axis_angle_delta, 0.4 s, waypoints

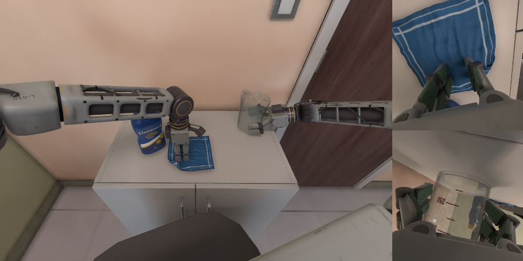R 572 -445 46, 49 80 -34, -85 52 -1, 104. L 517 -121 19, 0 0 -100, -97 26 0, 38. Camera 103 -31 542, 68 -24 -70, -33 -94 0

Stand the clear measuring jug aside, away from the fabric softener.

right position: 0.0 0.0 -0.1; rotation: -0.22 -0.97 -0.09 0.4; gripper: 11.2
left position: 0.0 0.0 -0.3; rotation: 0.27 0.13 -0.95 0.1
